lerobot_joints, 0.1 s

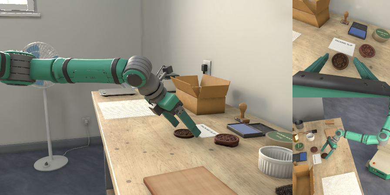R joints -14 76 89 90 -43 -64 126, 772 -390 28, 59 -32 -74, -48 -87 0, 105. Camera -21 -709 323, 84 50 -22, 51 -86 -1
{"j1.pos": -13.8, "j2.pos": 75.7, "j3.pos": 88.8, "j4.pos": 89.8, "j5.pos": -42.7, "j6.pos": -63.9, "j7.pos": 125.8, "grip.pos": 82}

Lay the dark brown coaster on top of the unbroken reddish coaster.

{"j1.pos": -13.9, "j2.pos": 75.2, "j3.pos": 89.1, "j4.pos": 89.5, "j5.pos": -42.0, "j6.pos": -63.6, "j7.pos": 125.5, "grip.pos": 82}
